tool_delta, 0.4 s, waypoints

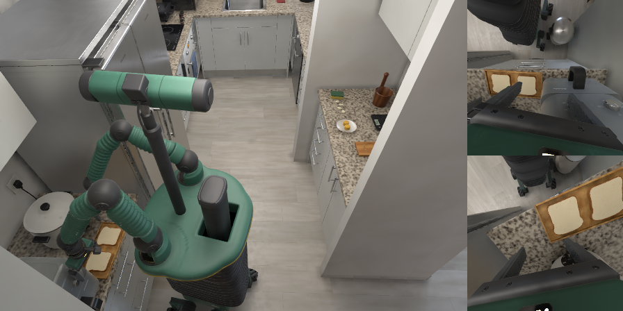R -747 1311 815, -17 99 5, -26 0 -96, 93. L -668 1200 483, -13 99 4, -27 0 -96, 110. Base. Camera 2352, -4 74 67, 100 5 0

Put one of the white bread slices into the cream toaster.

R553625548516519480437 L500501500 B500500500
